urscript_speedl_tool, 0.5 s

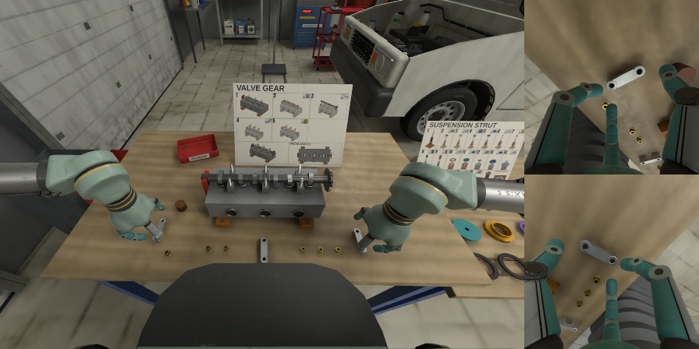R 281 511 214, 0 100 0, 2 0 -100, 68, tips 0 -79 146, 20 12 147, -20 12 146. L -306 511 246, -1 100 0, 2 0 100, 67, tips 0 79 146, 20 -12 147, -20 -11 147. Base. Head 0 48. Camera 1417, 0 74 67, 100 0 0

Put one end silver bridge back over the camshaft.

speedl(in_tool([0.000, 0.000, 0.004, 0.01, 0.00, 0.01]), a=5) # right
rq_move(134) # right
set_thumb([0.000, 0.000, 0.000]) # right
set_index([0.000, 0.000, 0.000]) # right
set_middle([0.000, 0.000, 0.000]) # right
speedl(in_tool([0.000, 0.001, 0.004, 0.00, 0.00, 0.00]), a=5) # left
rq_move(135) # left
set_thumb([0.000, 0.000, 0.000]) # left
set_index([0.000, 0.000, 0.000]) # left
set_middle([0.000, 0.000, 0.000]) # left
set_base([0.000, 0.000, 0.000])
set_head([0.00, 0.00])
